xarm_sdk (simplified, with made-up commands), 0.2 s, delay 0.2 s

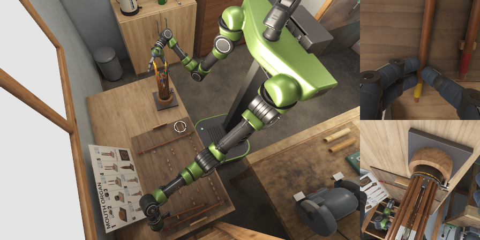R 463 -377 937, 18 66 -73, -90 -18 -39, 126, tips 0 -75 146, 12 74 147, -12 74 147. L 685 520 786, -1 3 -100, -6 100 3, 1, tips 0 10 145, 12 -8 147, -12 -9 146. Base. Camera 559 502 1911, -12 -43 -90, -96 28 0
right.set_servo_cartesian([463.3, -377.5, 936.7, -152.2, 34.1, -62.0])
right.set_gripper_position(850)
right.move_thumb(0.0, -75.4, 145.8)
right.move_index(11.5, 73.8, 147.0)
right.move_middle(-11.5, 73.9, 147.0)
left.set_servo_cartesian([685.1, 519.8, 785.7, 178.1, -0.3, -176.6])
left.set_gripper_position(10)
left.move_thumb(0.0, 10.1, 144.9)
left.move_index(11.5, -8.2, 146.5)
left.move_middle(-11.5, -8.8, 146.1)
base.move(0.0, 0.0, 0.0)

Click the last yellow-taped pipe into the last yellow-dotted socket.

right.set_servo_cartesian([464.0, -376.9, 936.6, -152.2, 34.1, -62.0])
right.move_thumb(0.0, -74.5, 145.7)
right.move_index(11.5, 73.7, 147.1)
right.move_middle(-11.5, 73.8, 147.0)
left.set_servo_cartesian([688.8, 520.3, 792.8, 178.1, -0.3, -176.6])
left.set_gripper_position(56)
left.move_thumb(0.0, 14.1, 145.2)
left.move_index(11.5, -12.3, 146.7)
left.move_middle(-11.5, -13.0, 146.3)
base.move(-0.1, 0.0, 0.0)
